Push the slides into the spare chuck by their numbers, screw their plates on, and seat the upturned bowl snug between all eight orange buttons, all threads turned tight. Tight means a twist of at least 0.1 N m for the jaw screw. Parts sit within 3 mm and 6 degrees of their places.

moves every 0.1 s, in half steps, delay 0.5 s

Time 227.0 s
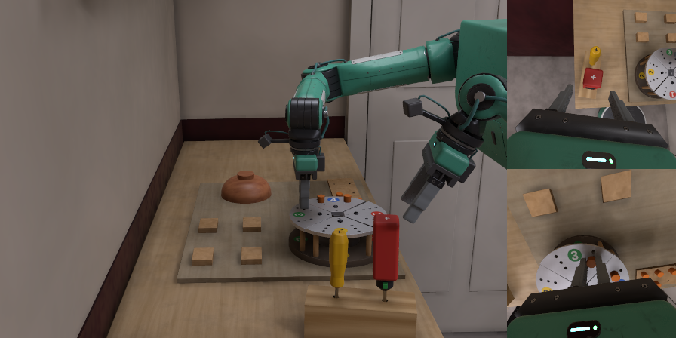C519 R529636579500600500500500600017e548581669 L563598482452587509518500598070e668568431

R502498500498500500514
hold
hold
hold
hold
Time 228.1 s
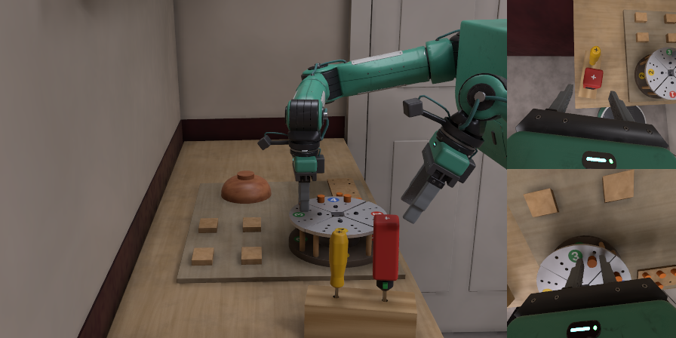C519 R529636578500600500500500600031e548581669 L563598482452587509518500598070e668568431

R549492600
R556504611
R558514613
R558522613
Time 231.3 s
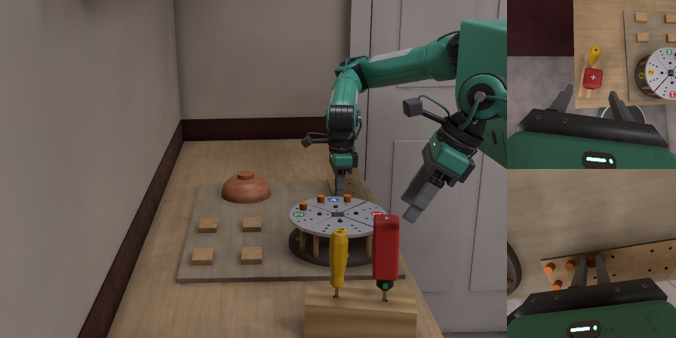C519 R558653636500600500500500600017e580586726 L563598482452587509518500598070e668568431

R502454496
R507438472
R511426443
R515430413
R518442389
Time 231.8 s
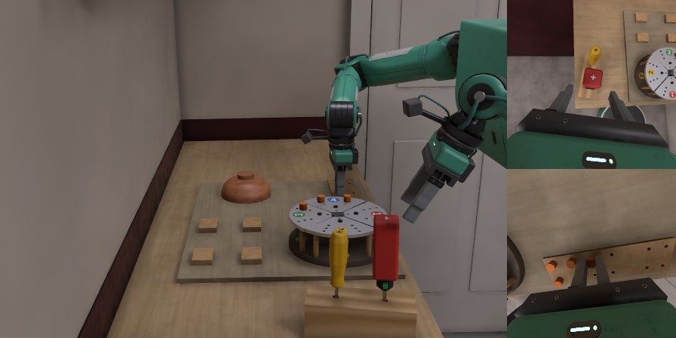C519 R558650636500600500500500600017e579585726 L563598482452587509518500598070e668568431

R520454379
R522462377
R522470377
R522480379
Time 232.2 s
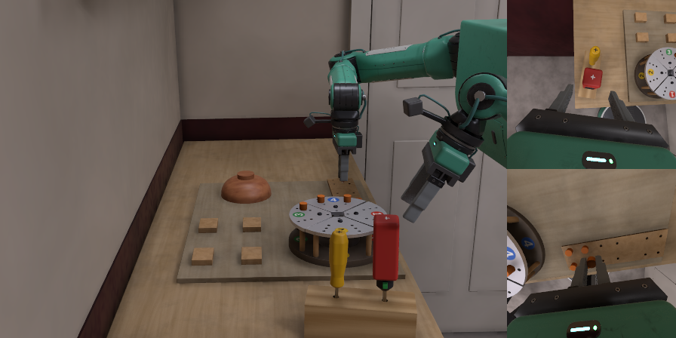C519 R559636627500600500500500600017e573580721 L563598483452587509518500598070e668568431

R519496395
R516510419
R510522453
R505528482
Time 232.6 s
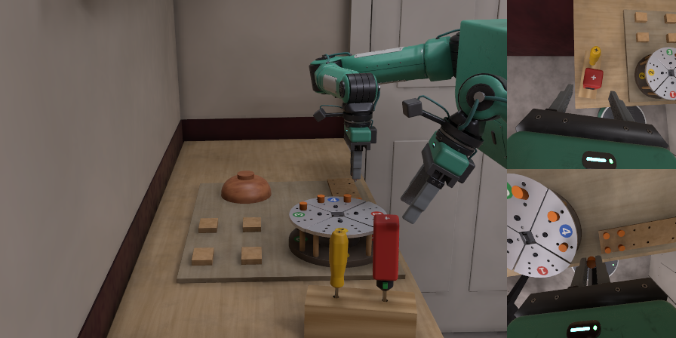C519 R563626600500600501500499600017e556579695 L563598482452587509518500598070e668568431

R502522498
R502510502
hold
hold
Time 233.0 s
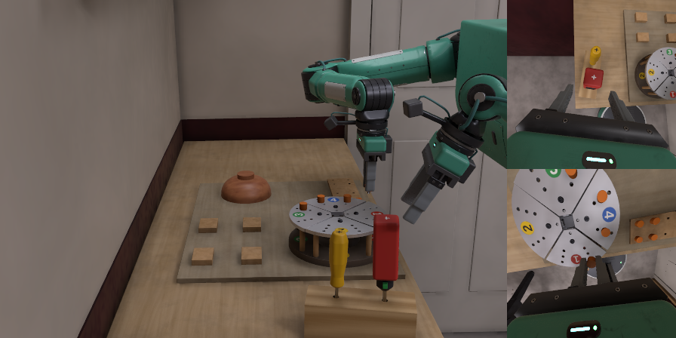C519 R567626578500600501500499600017e548580670 L563598482452587509518500598070e668568431

hold
hold
hold
hold
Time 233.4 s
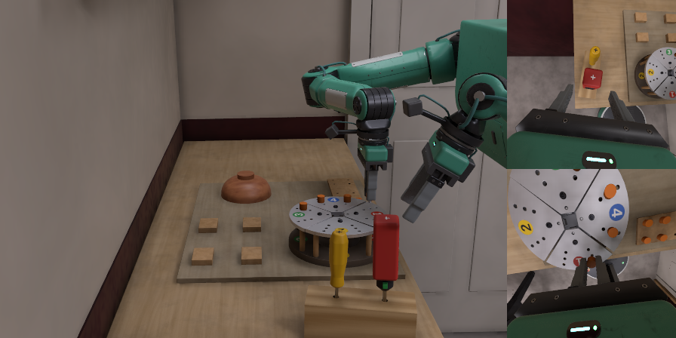C519 R567630577500600500500500600017e549583668 L563598483452587509518500598070e668568431

R502500504
hold
hold
hold
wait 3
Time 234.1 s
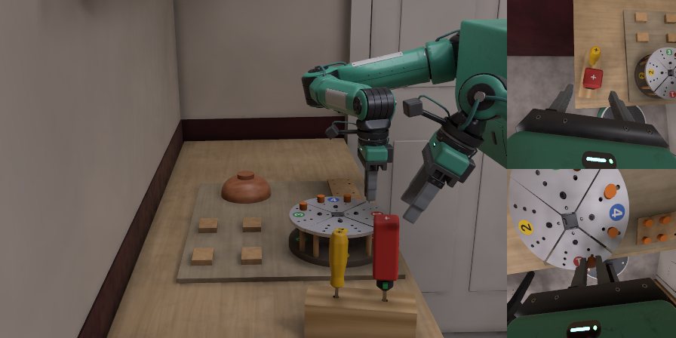C519 R567631577500600500500500600017e549583668 L563598482452587509518500598070e668568431

R502508504
R502518504
R502518502
R502512502
R502510502
R502510502
R500508504
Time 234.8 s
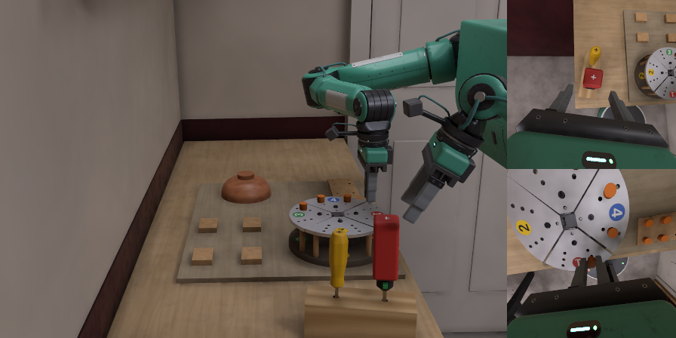C519 R567632578500600500500500600017e549583668 L563598482452587509518500598070e668568431

R498502506
hold
R500498504
hold
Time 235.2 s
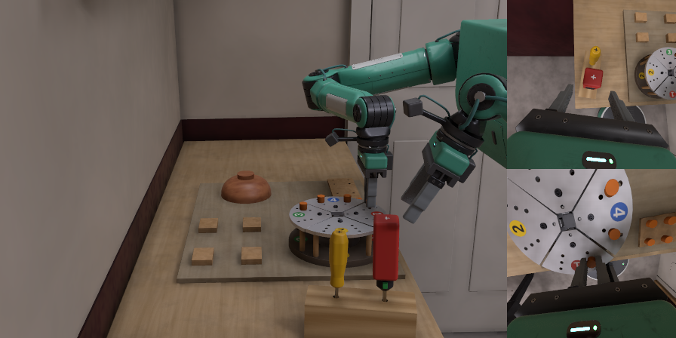C519 R567635577500600500500500600017e549585668 L563598482452587509518500598070e668568431

hold
R502498504500500500514
hold
hold
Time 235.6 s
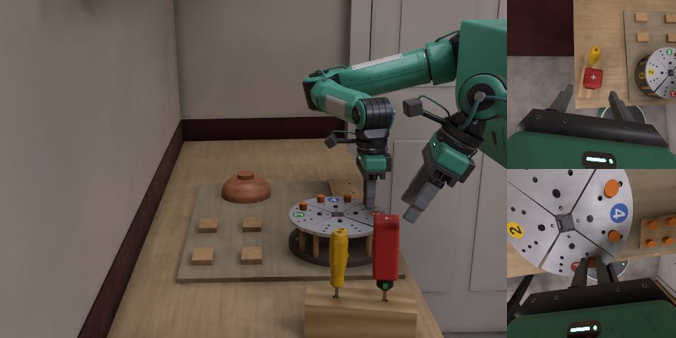C519 R566636578500600500500500600017e549585669 L563598482452587509518500598070e668568431

hold
hold
hold
R502478502
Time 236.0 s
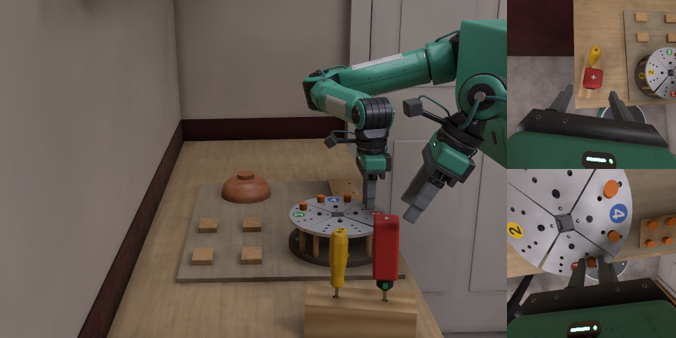C519 R566636578500600500500500600031e549585669 L563598482452587509518500598070e668568431

R502460506
R503460524
R505468550
R506482582
R508496608
R508510620
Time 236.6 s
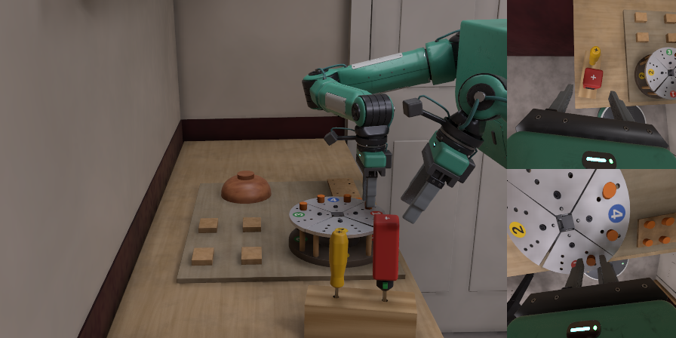C519 R566633578500600500500500600031e549584669 L563598482452587509518500598070e668568431

R510524622
R510540616
R507554604
R506568576
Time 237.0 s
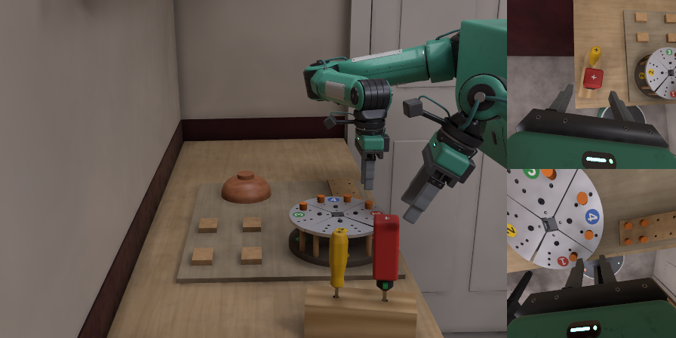C519 R567628592500600500500500600031e551581680 L563598482452587509518500598070e668568431

R504576544
R501568520
R500552506
R502530500500500502500
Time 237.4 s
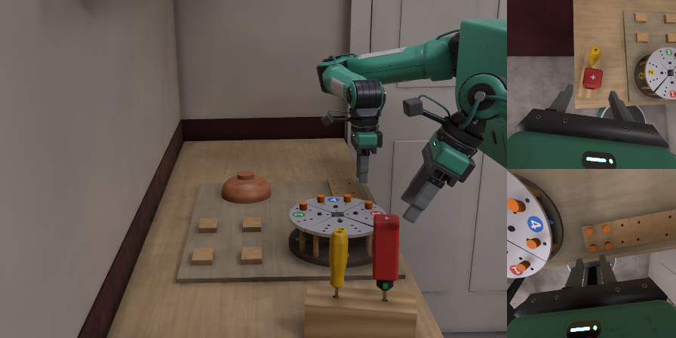C519 R569635617500600499500501600031e563582707 L563598482452587509518500598070e668568431

R504512500
R502504502
hold
hold
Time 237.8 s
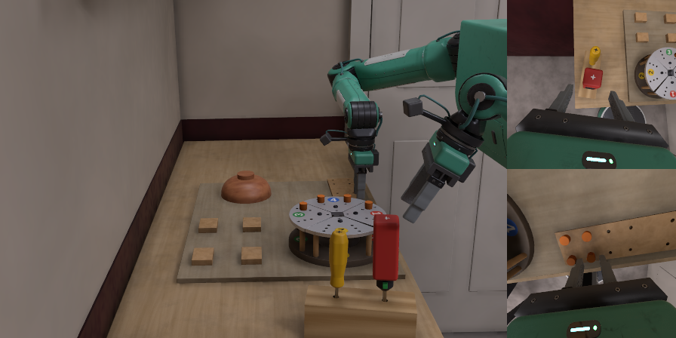C519 R569650626501600500500500600031e573587718 L563598482452587509518500598070e668568431

hold
hold
R502496500
hold
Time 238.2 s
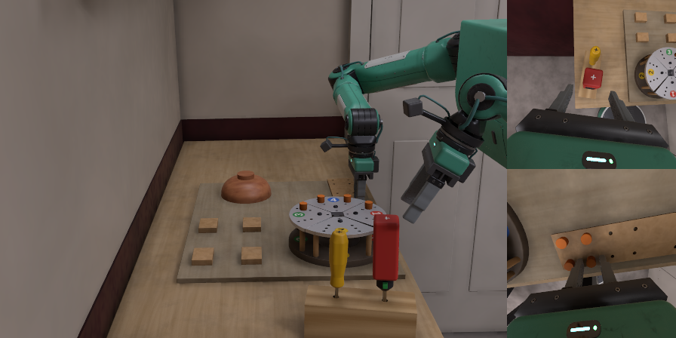C519 R569653626500600500500500600031e574590718 L563598482452587509518500598070e668568431

R500496500
hold
R502498502
hold
R502500502500500500469
hold
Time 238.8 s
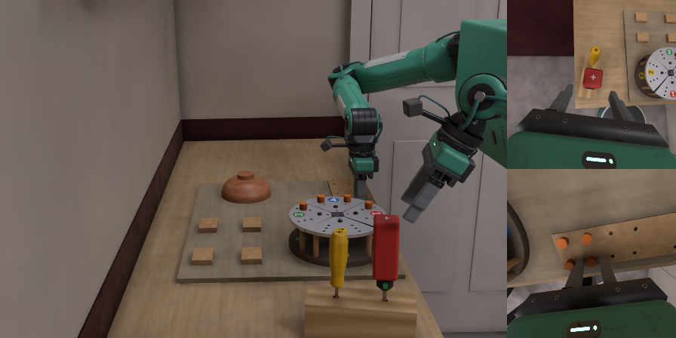C519 R569653626500600500500500600031e574590718 L563598482452587509518500598070e668568431

hold
hold
hold
hold
hold
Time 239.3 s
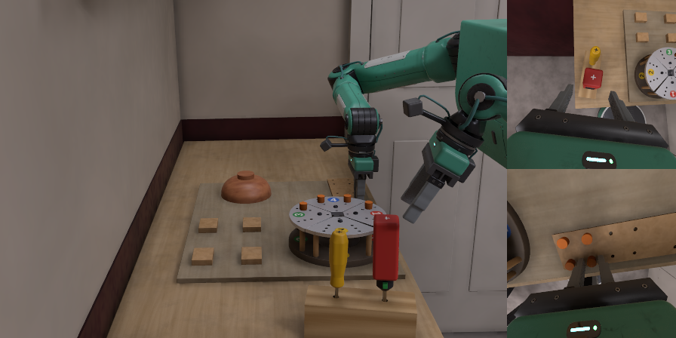C519 R569653625500600500500500600026e573589718 L563598482452587509518500598070e668568431

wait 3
R502488500
R502476500e492482498
R502464500
R500452498
R489432483
R476416461
R456420432
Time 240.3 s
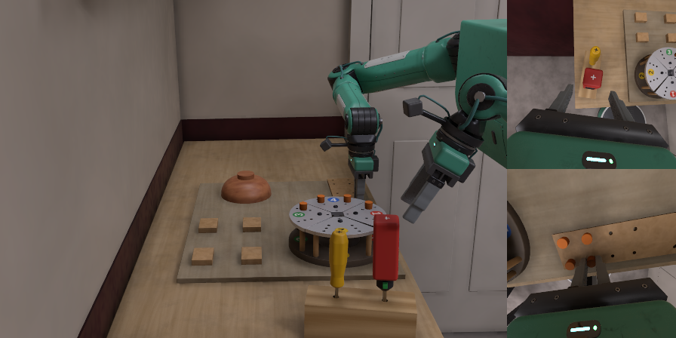C519 R569652625500600500500500600017e573589718 L563598482452587509518500598070e668568431

R441436409
R434452395
R430464391
R430474389
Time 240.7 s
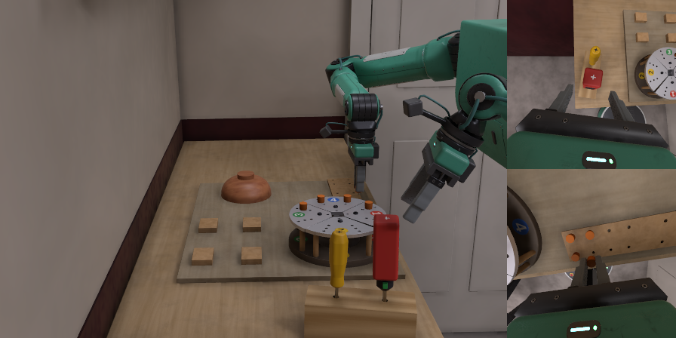C519 R568641624500600500500500600017e570583716 L563598483452587509518500598070e668568431

R430482389
R428492392
R430500393
R439514407
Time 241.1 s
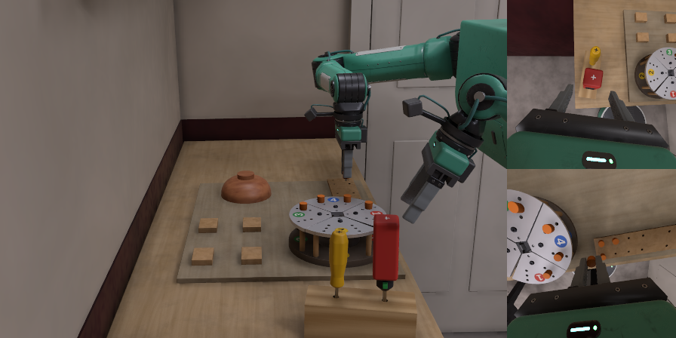C519 R556627605500600500500500600017e556577697 L563598482452587509518500598070e668568431

R452524428
R470530458
R485532483
R496524498
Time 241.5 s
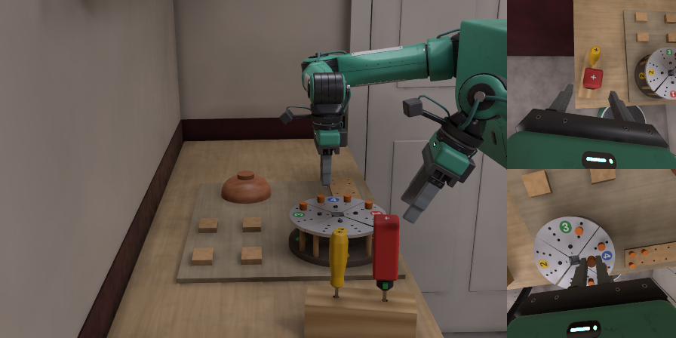C519 R542622583501600501500499600017e548575672 L563598482452587509518500598070e668568431

R500512504
R502504504
hold
hold
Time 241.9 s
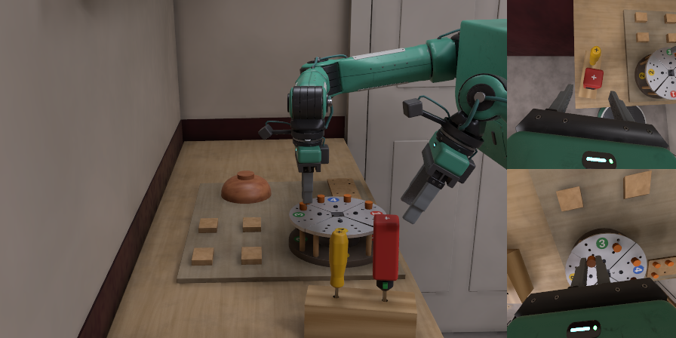C519 R529627563500600500500500600017e546575654 L563598482452587509518500598070e668568431

hold
hold
hold
hold
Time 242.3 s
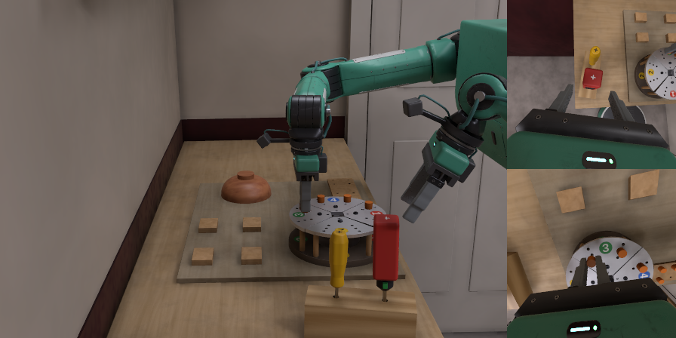C519 R528631562500600500500500600017e547577654 L563598482452587509518500598070e668568431

hold
R500498504
hold
hold
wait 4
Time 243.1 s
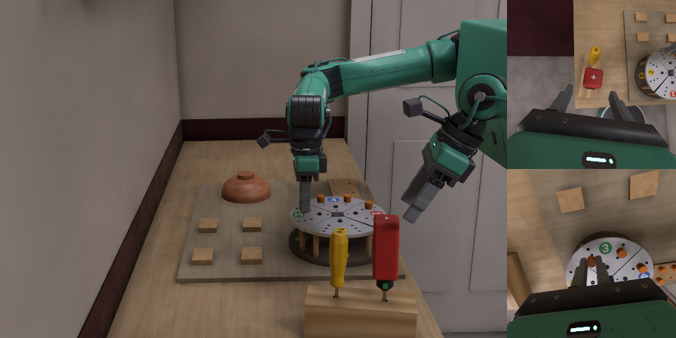C519 R528631563500600500500500600017e547577654 L563598482452587509518500598070e668568431

R504508502
R504520502
R504522502
R502516502
R504510502
R506506500
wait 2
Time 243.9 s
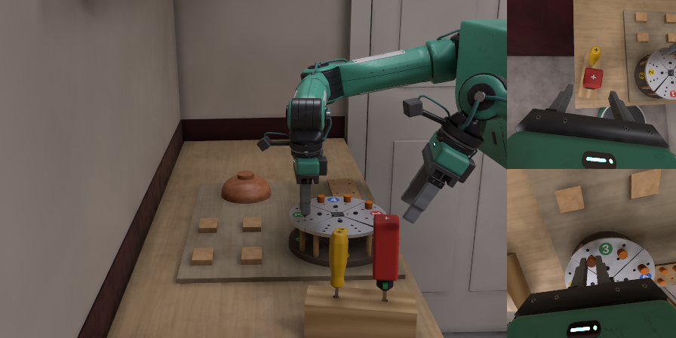C519 R528633563500600500500500600017e547578654 L563598482452587509518500598070e668568431

R504500502500500500514
hold
hold
hold
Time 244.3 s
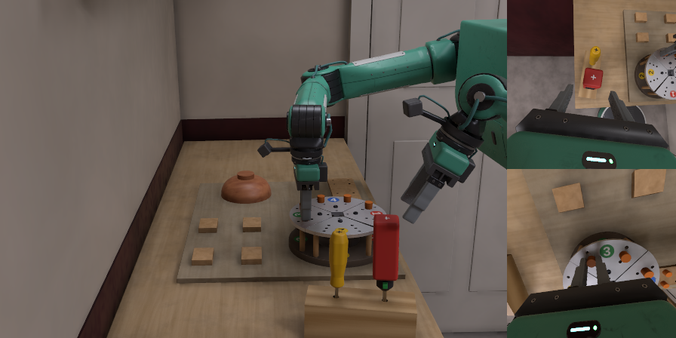C519 R529636562500600500500500600017e547580654 L563598482452587509518500598070e668568431

hold
R500498502
hold
hold
